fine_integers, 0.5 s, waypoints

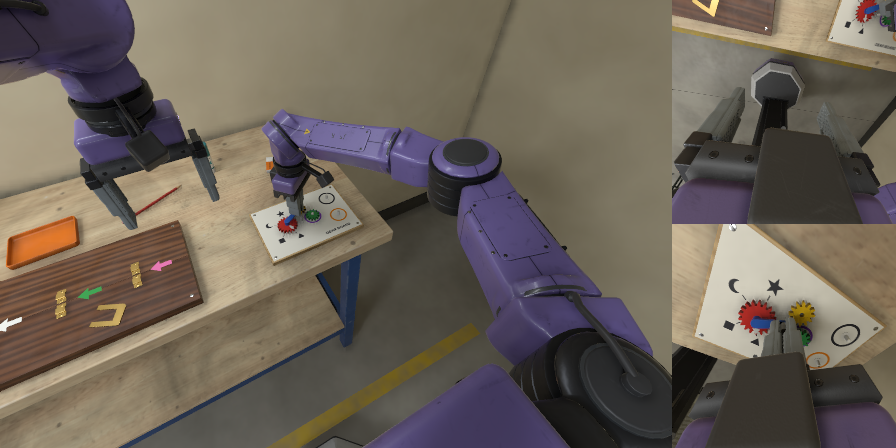R 631 -205 47, 0 0 -100, 68 -74 0, 7. L 478 13 312, 0 0 -100, 0 -100 0, 94. Camera 118 -37 612, 57 -31 -76, -48 -88 0
63080,-20469,4663,-29269,-11394,-44,655,47791,1339,31236,-31408,13,3,9400

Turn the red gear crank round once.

60831,-20833,4641,-29260,-11411,-51,428,47791,1390,31237,-31414,10,0,9400
